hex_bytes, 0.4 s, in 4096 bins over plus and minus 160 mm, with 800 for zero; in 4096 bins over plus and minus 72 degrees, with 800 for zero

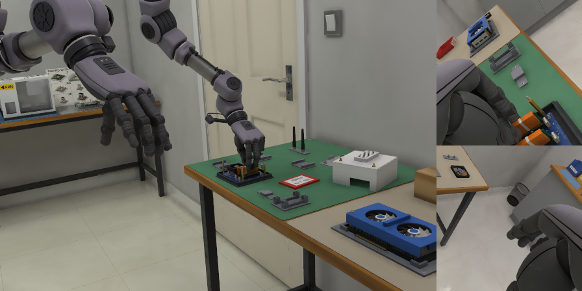R -146 173 693, 0 100 0, 85 0 -53, 96, tips 15 -12 123, 26 105 124, 5 106 125, -16 106 122, -40 102 103. L 62 428 1320, 4 99 -10, -49 11 86, 0, tips 14 -40 124, 21 -54 126, 5 -54 125, -12 -43 56, -28 -41 50. Base. Camera 475, -2 26 96, 100 7 0

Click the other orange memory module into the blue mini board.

80080080080080080000080080080080080080080080080080080080080080080080180D827800800800FFF8017F47F38007F1806800800800800800800800800800800800800
